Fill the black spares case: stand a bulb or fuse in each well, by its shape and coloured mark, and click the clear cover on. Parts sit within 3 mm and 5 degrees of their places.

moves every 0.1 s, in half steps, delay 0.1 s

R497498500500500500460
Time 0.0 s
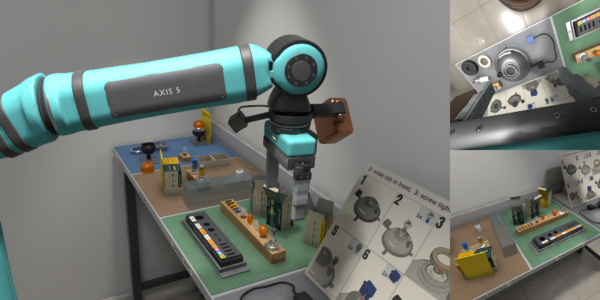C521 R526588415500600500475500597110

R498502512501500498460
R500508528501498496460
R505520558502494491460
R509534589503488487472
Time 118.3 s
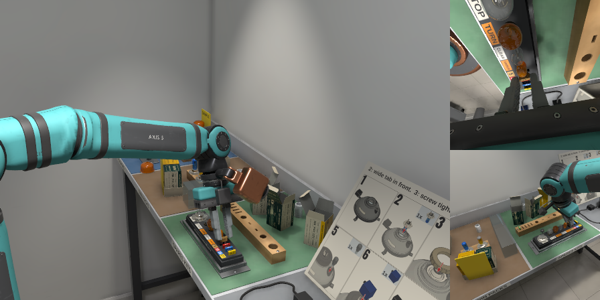C521 R501647477517592465590500543018

hold
hold
hold
hold
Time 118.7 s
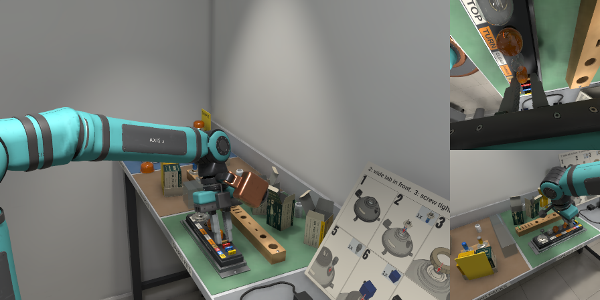C521 R501649477517592465590500543018

R498498499500500500510
R498498499500500500508
hold
hold
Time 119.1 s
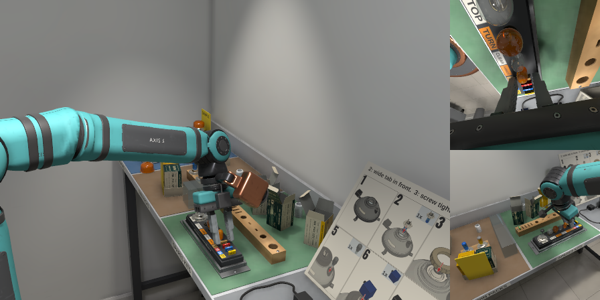C521 R501649477517592465590500543026

R500492497
R501476496
R508466481498500499500
R521464451497500498500
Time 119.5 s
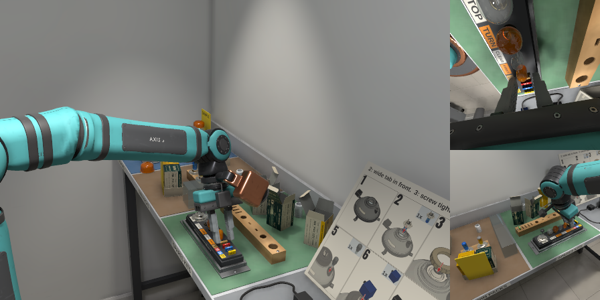C521 R501647477517592465590500543026

R533470426494500498500
R535480420494500498500
R527488434
R515494458497500498500
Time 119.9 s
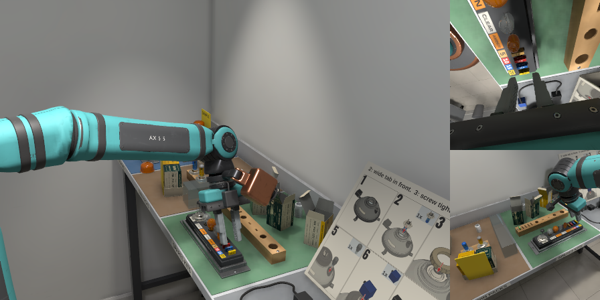C521 R506643466517591463590501543026

R506496479
hold
hold
hold
R493490512
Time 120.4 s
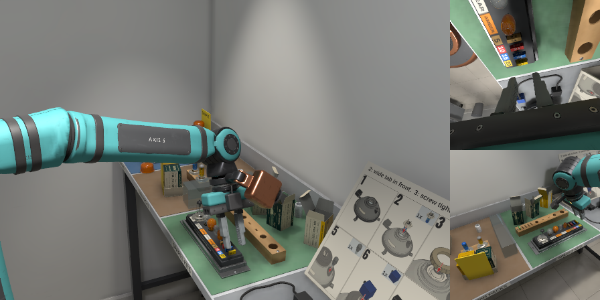C521 R507643464518591462590500543026

R486482527502500501500
R473486557506500502500
R462498577508500503500
R464520571508500503500
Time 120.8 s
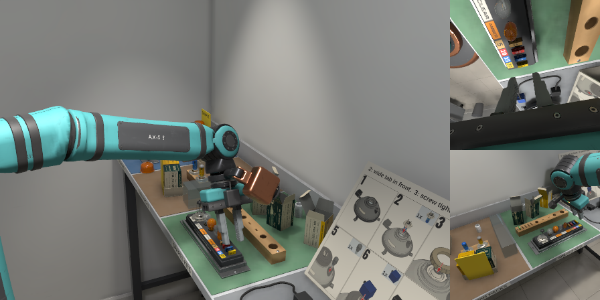C521 R505641468518591463590500543026

R474538549
R487542523
R494536508
R497522500
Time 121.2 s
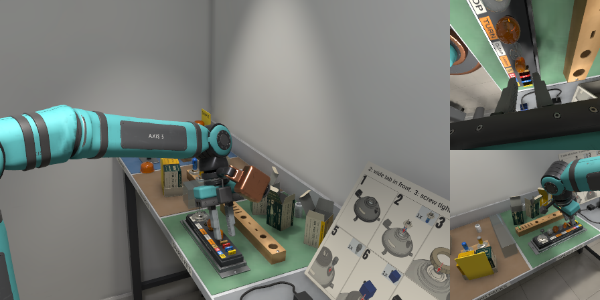C521 R502646476517592465590500543026

hold
hold
hold
hold
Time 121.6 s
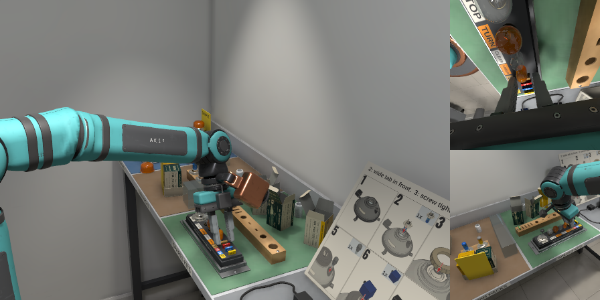C521 R501649476516592465590500543026

R498498499500500500488
hold
hold
hold
R498494499
